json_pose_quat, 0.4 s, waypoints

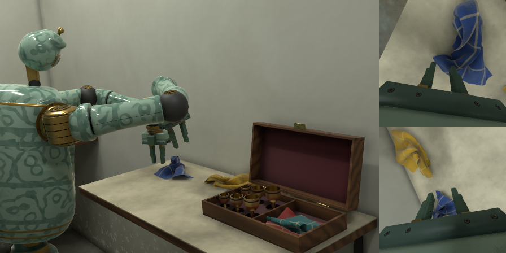R 544 -150 180, 23 -1 -97, -97 -2 -23, 39. L 577 74 60, 0 0 -100, 47 -88 0, 31. Base. Camera -373 -1504 586, 57 80 -21, 80 -59 -8
{"right": {"position": [0.544, -0.150, 0.180], "rotation": [0.077, -0.708, 0.697, -0.085], "gripper": 0.039}, "left": {"position": [0.577, 0.074, 0.060], "rotation": [0.000, 0.970, 0.242, 0.001], "gripper": 0.031}, "base": [0.000, 0.000, 0.000]}

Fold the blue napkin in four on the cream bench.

{"right": {"position": [0.544, -0.149, 0.180]}, "left": {"position": [0.573, 0.070, 0.032], "rotation": [-0.002, 0.990, 0.144, 0.005]}}
